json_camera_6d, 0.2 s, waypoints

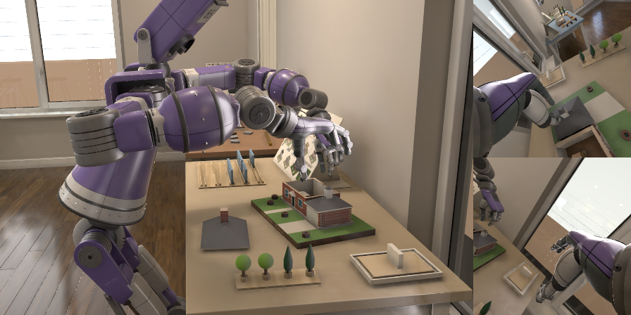R 186 10 1012, 39 83 41, 82 -51 26, 96, tips 15 -9 124, 24 101 126, 6 103 125, -10 40 66. L 265 38 1403, 4 97 26, -35 -23 91, 13, tips 15 -27 125, 15 -66 126, 7 -44 74, -10 -40 66. Base. Camera 592, -2 -96 -27
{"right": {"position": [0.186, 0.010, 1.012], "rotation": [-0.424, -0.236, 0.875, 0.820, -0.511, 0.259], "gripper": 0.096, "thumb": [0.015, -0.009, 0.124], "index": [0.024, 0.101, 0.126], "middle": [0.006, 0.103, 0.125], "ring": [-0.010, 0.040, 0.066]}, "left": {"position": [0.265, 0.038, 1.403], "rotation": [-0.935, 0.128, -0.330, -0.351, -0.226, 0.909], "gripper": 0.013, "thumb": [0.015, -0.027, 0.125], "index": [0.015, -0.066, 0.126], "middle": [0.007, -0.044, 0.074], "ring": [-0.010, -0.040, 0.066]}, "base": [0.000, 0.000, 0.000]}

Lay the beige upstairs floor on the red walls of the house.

{"right": {"position": [0.222, 0.033, 1.036], "rotation": [-0.384, -0.238, 0.892, 0.861, -0.440, 0.254], "gripper": 0.075, "thumb": [0.015, 0.005, 0.124], "index": [0.024, 0.092, 0.125], "middle": [0.006, 0.091, 0.125], "ring": [-0.010, 0.040, 0.065]}, "left": {"position": [0.249, 0.013, 1.443], "rotation": [-0.897, 0.149, -0.416, -0.438, -0.169, 0.883], "gripper": 0.013, "thumb": [0.015, -0.027, 0.125], "index": [0.015, -0.066, 0.126], "middle": [0.007, -0.044, 0.074], "ring": [-0.010, -0.040, 0.065]}, "base": [0.000, 0.000, 0.000]}
